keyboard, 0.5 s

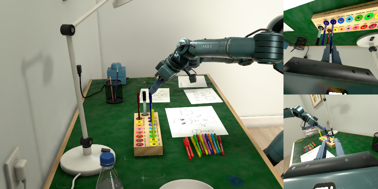R 139 416 1565, -57 0 -82, -82 1 57, 26. L 25 428 1278, -59 78 23, -41 -4 -91, 8. Base. Camera 594, -1 33 94, 100 4 0

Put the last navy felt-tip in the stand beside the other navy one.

L> d1 f22 s1 x8
